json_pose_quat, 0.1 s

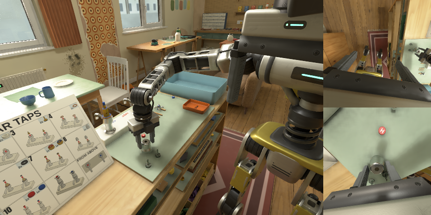R 386 -391 53, 0 0 -100, -100 6 0, 48. L 404 -1 390, 0 0 -100, 0 -100 0, 110. Base. Camera 649 60 513, -53 -68 -50, -78 63 -4
{"right": {"position": [0.386, -0.391, 0.053], "rotation": [0.001, -0.684, 0.730, 0.000], "gripper": 0.048}, "left": {"position": [0.404, -0.001, 0.390], "rotation": [0.000, 1.000, 0.001, 0.001], "gripper": 0.110}, "base": [0.000, 0.000, 0.000]}

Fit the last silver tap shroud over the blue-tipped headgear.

{"right": {"position": [0.386, -0.391, 0.051], "rotation": [0.001, -0.683, 0.730, 0.000]}}
